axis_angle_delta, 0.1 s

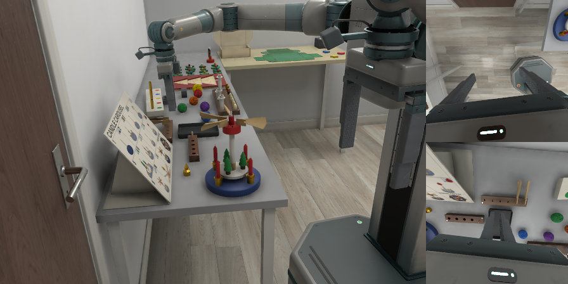R 652 -342 116, -5 1 -100, -22 -98 0, 15. L 414 441 260, 0 0 -100, 0 -100 0, 128. Base. Camera 766 892 541, -18 -89 -42, -97 22 -4

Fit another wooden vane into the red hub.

right position: 1.8 -5.4 -2.5; rotation: -0.01 0.03 1.00 3.2
left position: 0.0 0.0 0.0
base: 0.0 0.0 0.0
